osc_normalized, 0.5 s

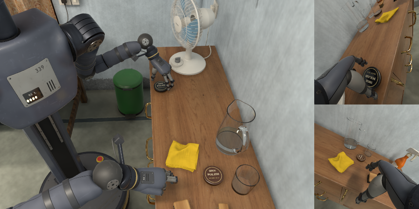R 510 100 127, -12 25 -96, 72 69 9, 92, tips 15 -7 125, 24 100 126, 6 100 125, -10 40 66, -22 39 59. L 152 531 41, 1 1 -100, -100 -9 -1, 92, tips 15 7 125, 24 -100 126, 6 -101 125, -10 -40 66, -22 -39 59. Camera 744 -152 859, -45 50 -74, 74 67 0

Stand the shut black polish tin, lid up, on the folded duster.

[0.000, 0.000, 0.000, 0.000, 0.000, 0.000, -0.91, 0.000, 0.000, 0.000, 0.000, 0.000, 0.000, 0.000, 0.000, 0.000, 0.000, 0.000, 0.000, 0.000, 0.000, 0.000, 0.002, 0.002, -0.099, 0.000, 0.000, 0.000, -0.89, 0.000, -0.013, 0.000, 0.000, 0.012, 0.000, 0.000, 0.016, 0.000, 0.000, 0.000, 0.000, 0.000, 0.000, 0.000]
